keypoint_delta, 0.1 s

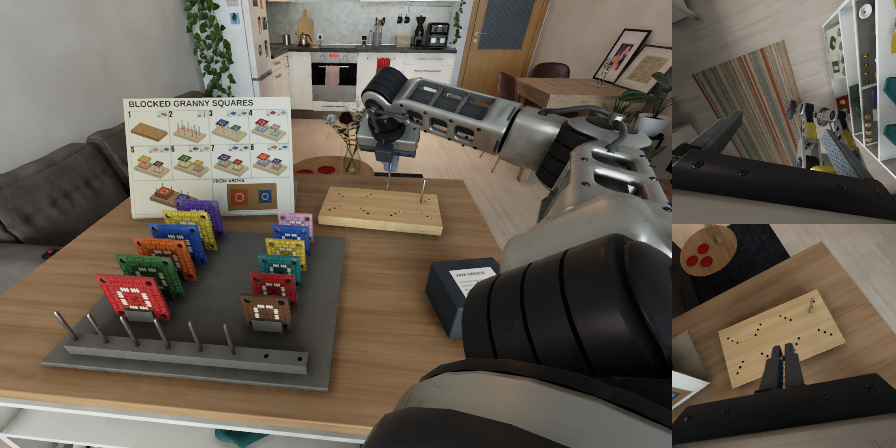R 121 280 645, 20 82 53, 94 0 -35, 5. L -397 207 -204, 0 100 0, 60 0 80, 110. Base. Head -53 34. Camera 448, 0 56 83, 100 0 0

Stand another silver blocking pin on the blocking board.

R527503545503498500494498504 L500500500 B500500500 E501500
